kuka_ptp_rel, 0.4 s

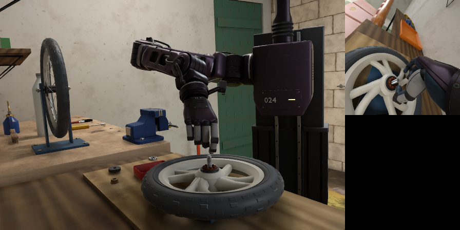R joints 109 48 -114 114 75 -45 38, 504 -95 124, 0 0 -100, 81 58 0, 24, tips 13 14 91, 14 65 92, 6 36 62, -8 33 55, -18 33 50. Torso joints 637. Base. Camera 1036 119 278, -87 -48 -12, -48 88 -6

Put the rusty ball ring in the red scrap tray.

PTP_REL {A1 -3.76, A2 -0.23, A3 -0.58, A4 -0.01, A5 -5.32, A6 1.69, A7 2.67}
GRIP(16.9)
SET_thumb({thumb_x 0.0, thumb_y 2.6, thumb_z -1.0})
SET_index({index_x 0.0, index_y -4.2, index_z -0.8})
SET_ring({ring_x 0.0, ring_y 1.0, ring_z -0.5})
SET_little({little_x 0.1, little_y 0.0, little_z -1.3})
